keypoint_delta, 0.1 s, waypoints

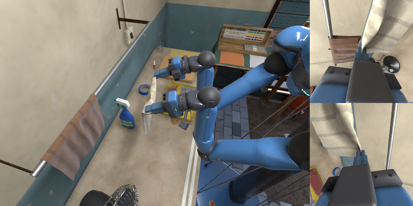R 6 484 603, -91 40 9, -40 -92 4, 2. L -26 489 398, -91 40 9, 40 92 -4, 3. Base. Camera 1845, -1 75 66, 100 1 0

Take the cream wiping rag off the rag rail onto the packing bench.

R474549508512519478512529477 L497551506511518478511528476 B500501500
